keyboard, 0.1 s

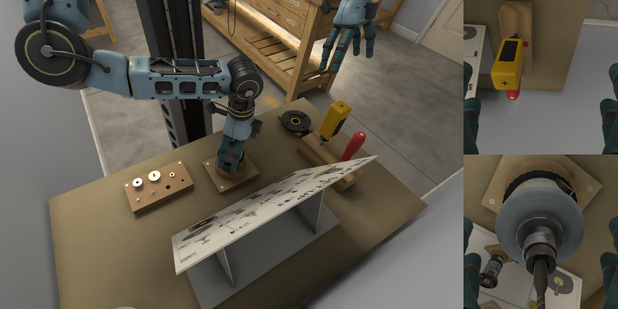R 28 495 393, 0 100 1, 44 -1 90, 112, tips 19 -66 131, 19 66 131, -19 66 131, -19 -67 131. L 302 320 551, 17 95 -26, 83 0 55, 112, tips 19 66 131, 19 -66 131, -19 -66 131, -19 66 131. Base. Camera 1442, 2 80 60, 100 -2 0

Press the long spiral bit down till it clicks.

-
